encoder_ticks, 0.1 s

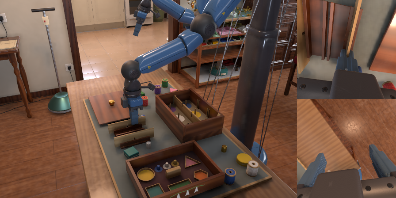R joints 18 2 121 0 -103 0, 471 -343 1022, 32 -10 -94, -31 -95 0, 94. L joints 9 35 38 0 -73 1, 606 296 830, 0 0 -100, 16 -99 0, 3. Torso joints 791. Base. Camera 726 1176 1436, -18 -85 -50, -98 21 -2
2253,2067,3420,2047,881,2046,94,2148,2448,2482,2050,1213,2055,3,791,0,0,2048

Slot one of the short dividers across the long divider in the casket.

2253,2067,3421,2047,881,2045,94,2148,2433,2530,2050,1180,2055,0,792,0,0,2048
